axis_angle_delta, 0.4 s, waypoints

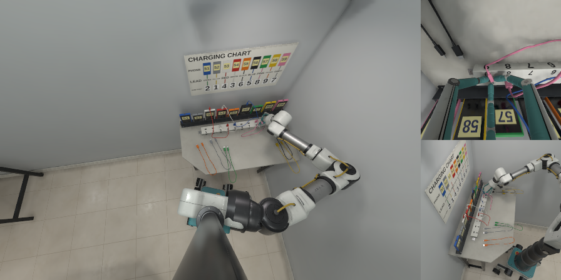R 646 -261 47, 40 14 -90, 16 96 22, 12, tips 0 -12 199, 12 8 199, -10 6 199. Base. Camera 38 2 1080, 35 8 -93, 20 -98 0

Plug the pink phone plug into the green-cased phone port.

position: -0.9 -0.5 0.2; rotation: 0.32 -0.90 0.29 18.1; gripper: 1.3; thumb: 0.0 0.0 0.0; index: 0.1 0.0 0.0; middle: 0.0 0.0 0.0
base: 0.0 0.0 0.0
